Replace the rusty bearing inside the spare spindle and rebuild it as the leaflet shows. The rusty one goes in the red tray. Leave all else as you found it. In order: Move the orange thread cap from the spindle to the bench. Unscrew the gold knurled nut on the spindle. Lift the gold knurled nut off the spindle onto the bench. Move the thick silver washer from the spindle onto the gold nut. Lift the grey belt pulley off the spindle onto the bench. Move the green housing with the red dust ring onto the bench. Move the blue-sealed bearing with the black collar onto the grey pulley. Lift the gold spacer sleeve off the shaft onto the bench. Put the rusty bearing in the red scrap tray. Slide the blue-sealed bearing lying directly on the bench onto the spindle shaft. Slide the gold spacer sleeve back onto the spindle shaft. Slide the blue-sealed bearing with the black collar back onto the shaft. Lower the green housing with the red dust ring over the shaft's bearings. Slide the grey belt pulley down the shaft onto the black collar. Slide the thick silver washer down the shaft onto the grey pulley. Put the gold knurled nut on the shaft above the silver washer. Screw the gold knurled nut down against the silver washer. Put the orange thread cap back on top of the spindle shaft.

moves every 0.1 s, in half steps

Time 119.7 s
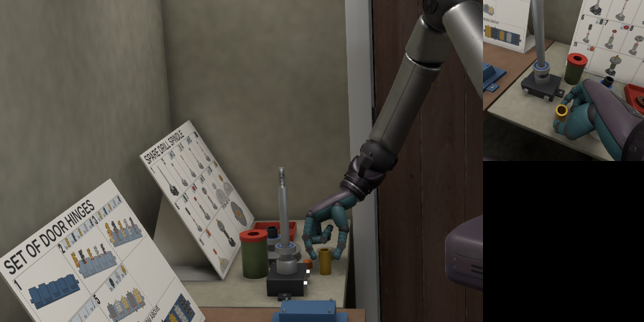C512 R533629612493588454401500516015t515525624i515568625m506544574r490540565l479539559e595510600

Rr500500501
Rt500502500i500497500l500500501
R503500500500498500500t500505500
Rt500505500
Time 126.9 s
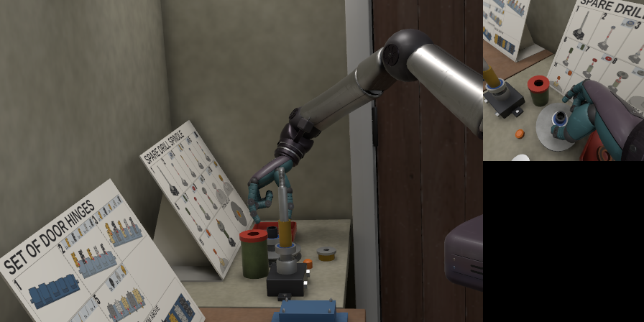C512 R508616640509588453402500481034t515513624i515581626m506544574r490541566l479539559e578532608

hold
hold
hold
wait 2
R500520500
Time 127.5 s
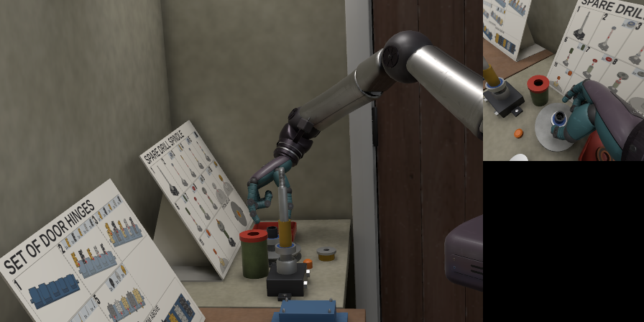C512 R508616640509588454402500481034t515513624i515581626m506544574r490541566l479539559e577533608

R500544500
R500564500e482544510
R501564499e483544512
R501546499
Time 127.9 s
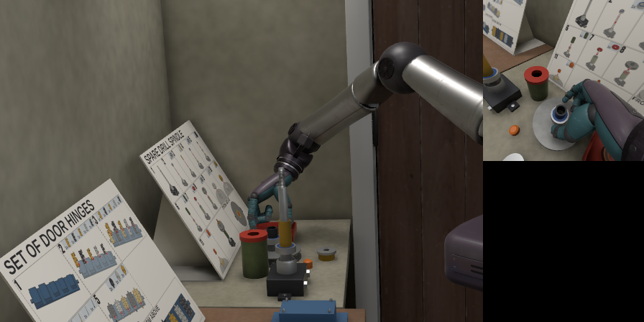C512 R508626640509588454402500481034t515513624i515581626m506544574r490541566l479539559e576538610

R503524497500500500500
hold
hold
hold
Rt500506500i500494500
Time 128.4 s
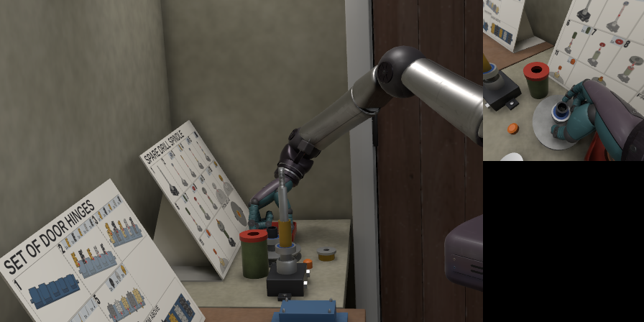C512 R508628640509588454402500481033t515514624i515580626m506544574r490541566l479539559e575540610

Rt500512500i500488500
Rt500503500i500497500
Rt501512498i501488498m500500499r500500499l500500499
Rt502521494i503479494m500500497r500500497l500500497
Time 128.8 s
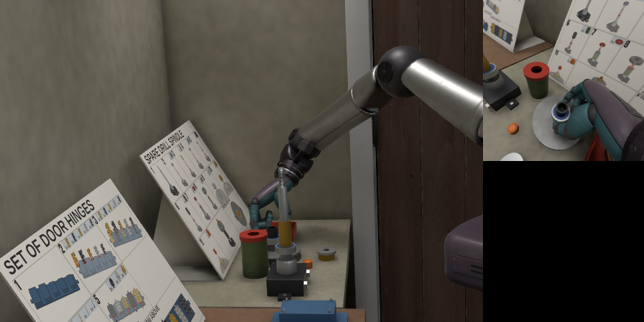C512 R508628640509588454402500481021t515522624i515572625m506544573r490541565l479539559e575540610

Rt503529491i504472491
R501496499m500500497r500500497l501500497
Ri503472491m500500497r500500497
Rm500500497l501501498
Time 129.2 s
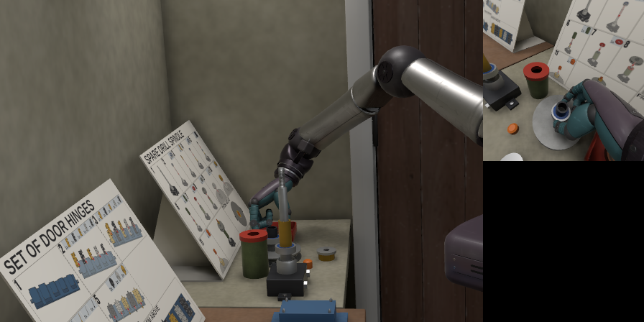C512 R508628640509588454402500481019t515524624i516571625m506544569r490540561l479539555e575540610

R501494499m500500497r500500497l500501498
R503482500
R501466499m500500497r500501497l500500498
R503438494500502500500
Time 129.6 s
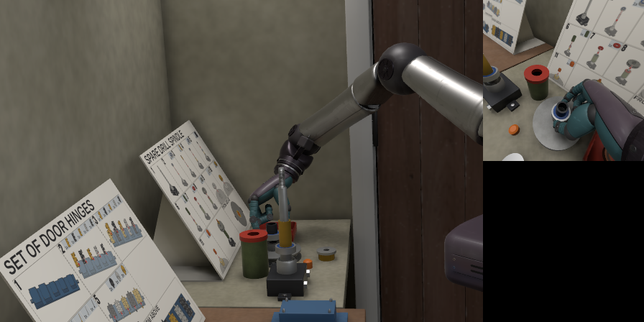C512 R508625640509588454402500481019t515523624i516571625m506544565r490541558l479540553e575539610

R503412489500506500500m500500497l500501498
R505384480500510500500m500501498r499501499
R506366470500514500500
R510358460500518500500
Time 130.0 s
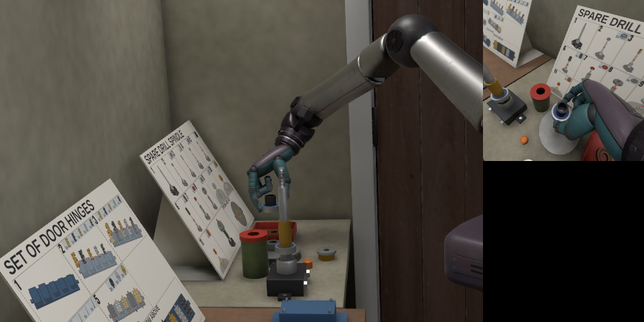C512 R508606636506588454401500487019t515523624i516571625m506545563r490542557l478541551e579525605

R512358453500520500500r500501499l500501499
R512360447500522500500e538390420
R511362442500526500500e538394411
R513368429500528500500
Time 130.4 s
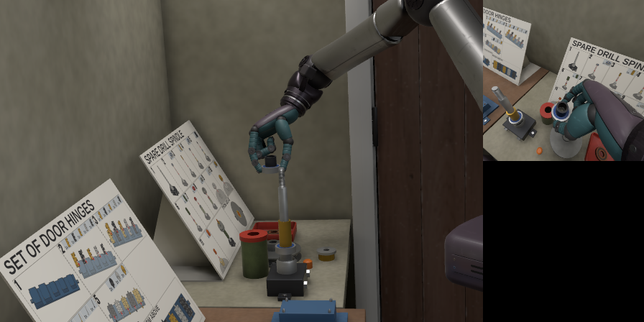C512 R509584628500589454400500500019t515523624i516571625m506545563r490543556l478542551e585506592

R515380415499532501500
R519408393499534501500
R520442378499536499500
R521482376499534499500
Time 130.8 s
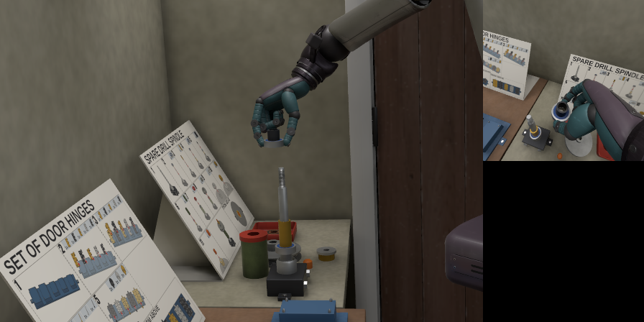C512 R511569610491588454402500520019t515523624i516571625m506545563r490543556l478542551e595490573

R519514388500528500500
R516528413500520500500
R513528440500514500500
R509518467t505527492
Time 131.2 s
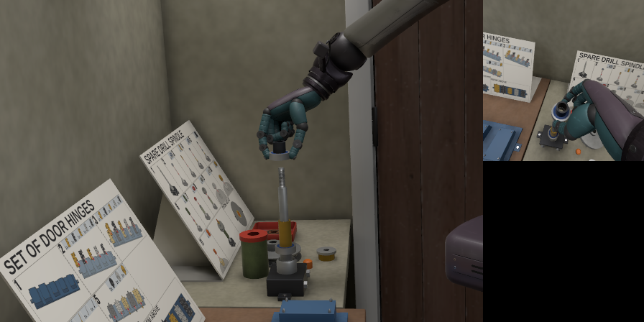C512 R513573596485588455405500531019t515523624i516571625m506545563r490543556l478542551e602484561

R507508484
hold
hold
hold
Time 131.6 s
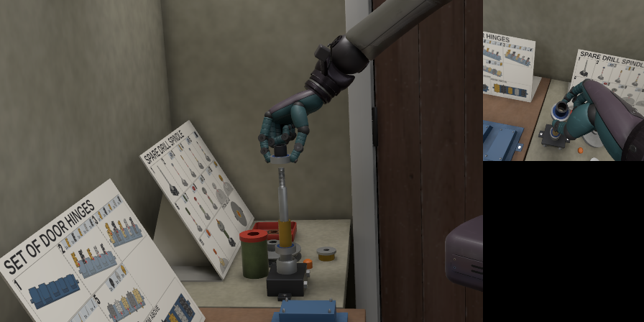C512 R514574595485588455405500532020t517523624i516571625m506545563r490543556l478542551e602484559

R501510499t502528491i503473491
R501524501
R501540501
R501548501
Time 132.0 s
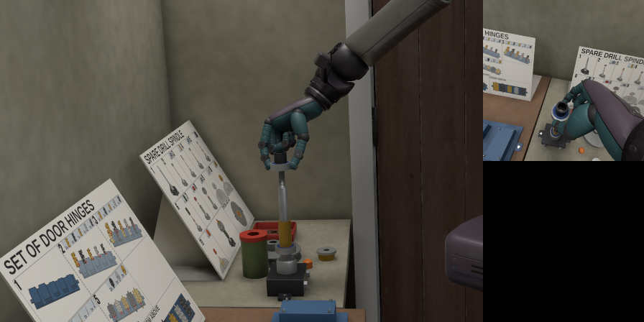C512 R513578596485588455405500532020t517523624i515571625m506545563r490543556l478542551e601485561

R503554500
R503556500
R503560500t501527491
R503564500
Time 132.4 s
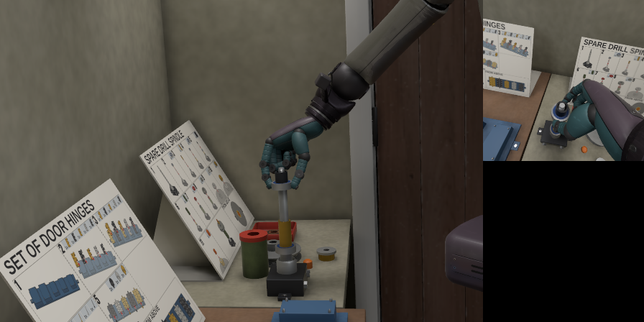C512 R513588596485588455405500532020t517523624i515571625m506545563r490543556l478542551e598487566

R503570500
R503574500
R501566499
R501550499e481520529
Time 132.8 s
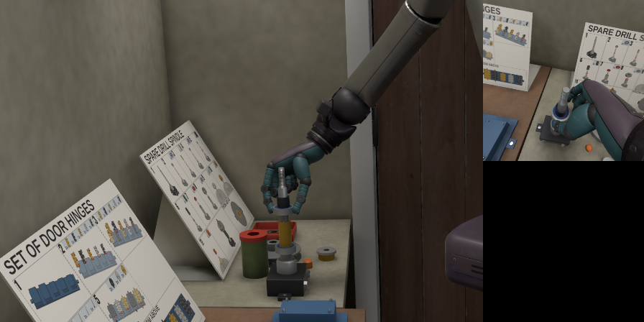C512 R513600595485588455405500532020t516523624i515571625m506545563r490543556l478542551e595491574

R503530500
hold
hold
hold
Rt500524493i503478493
